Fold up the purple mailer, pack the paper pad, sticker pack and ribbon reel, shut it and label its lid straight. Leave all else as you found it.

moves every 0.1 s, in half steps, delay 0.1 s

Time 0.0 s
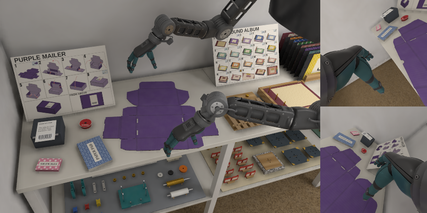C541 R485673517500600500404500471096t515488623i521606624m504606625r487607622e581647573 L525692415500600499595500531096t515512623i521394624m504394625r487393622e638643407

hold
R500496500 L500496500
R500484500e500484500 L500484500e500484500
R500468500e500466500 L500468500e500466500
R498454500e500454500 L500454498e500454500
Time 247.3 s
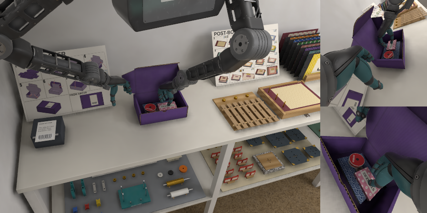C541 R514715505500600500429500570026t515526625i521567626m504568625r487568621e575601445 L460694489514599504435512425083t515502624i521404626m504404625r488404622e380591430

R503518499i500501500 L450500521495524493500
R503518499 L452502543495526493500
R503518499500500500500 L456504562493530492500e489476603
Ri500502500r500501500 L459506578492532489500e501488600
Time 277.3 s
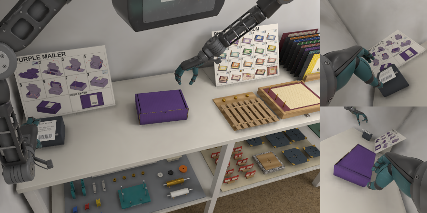C541 R537694520485598489402484489041t515519624i521575626m504575625r488576622e626584532 L390690426485569570515572432087t515503625i523400626m506403627r489458589e397591399

Lm500497499
Lr500500497
Lt500498501i500503501m500503500
L500506500t500489501i500512501m500512500
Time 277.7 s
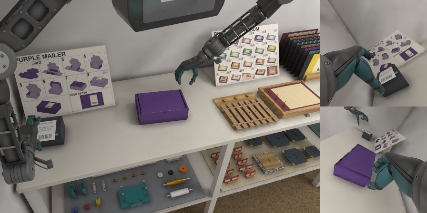C541 R537694520485598489402484489041t515519624i521575626m504575625r488576622e626584532 L390690426485569570515572432096t515512623i524395624m506394625r490460567e397591399

L500516500500498500500t500488501m500512500
L501520503t500487501i500511500m500512500
L501520503i500510499m500512500
L501520503i500511500m500512500
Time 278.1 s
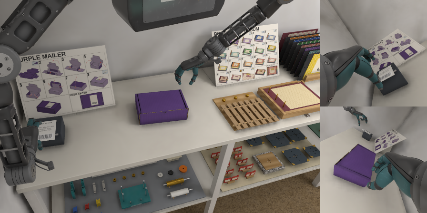C541 R537694520485598489402484489041t515519624i521575626m504575625r488576622e626584532 L390694426484569570516572432074t515498627i524409626m506408625r490459566e400595399

L502522501t500498498i500511500m500512500
L502522501500498500500t500493499i500512500m500512500
L501520503t500491500i500512500m500512500
L501516503t500489500i500512500m500512500
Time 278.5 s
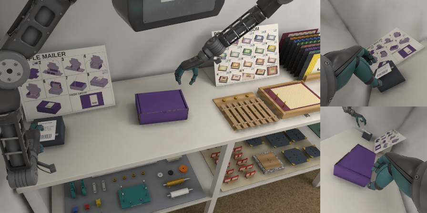C541 R537694520485598489402484489041t515519624i521575626m504575625r488576622e626583532 L390698426484569570516572433053t515492625i524424625m506424625r490459566e404600401

L498512504t500489500i500505500m500505500
L499510502t500490500i500505500m500504500
L498510504t500489500i500502500m500502500
L499508502t500498499i500504499m500504499
